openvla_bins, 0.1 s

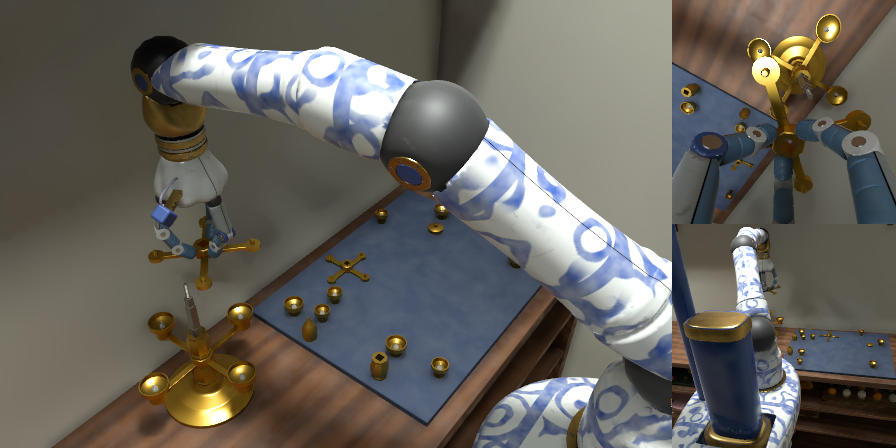R -178 27 839, 4 79 61, -79 -35 51, 23, tips 0 -16 146, 19 10 147, -19 10 147. Base. Camera 802, -3 -80 -60

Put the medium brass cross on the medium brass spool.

123 134 128 128 128 128 15 128 128 128 128 128 128 128 128 128 128 128 128
